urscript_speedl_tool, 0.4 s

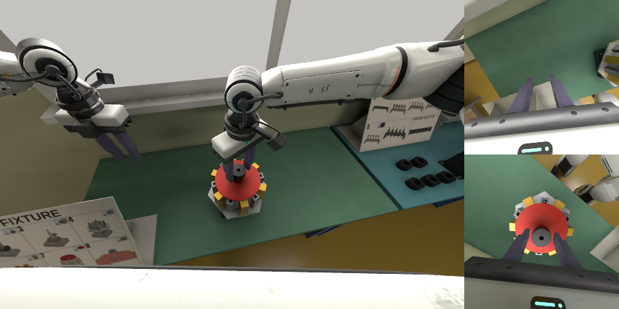R 19 398 247, 0 100 0, -78 0 -62, 58. L -310 369 282, 0 100 0, 100 0 -2, 42. Base. Head 1 52. Camera 605, 0 79 62, 100 0 0

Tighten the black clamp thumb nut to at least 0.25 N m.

speedl(in_tool([0.000, 0.000, 0.000, 0.01, 0.01, -2.08]), a=5) # right
rq_move(139) # right
speedl(in_tool([0.000, 0.000, 0.000, 0.00, 0.00, 0.00]), a=5) # left
rq_move(172) # left
set_base([0.000, 0.000, 0.000])
set_head([0.00, 0.00])
